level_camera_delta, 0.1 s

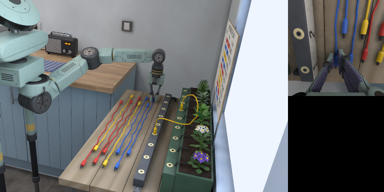R 115 611 1385, 0 100 0, -98 0 18, 11. Base. Camera 628, 4 40 92, 100 -10 0

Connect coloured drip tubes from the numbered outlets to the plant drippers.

R501498500500500500489
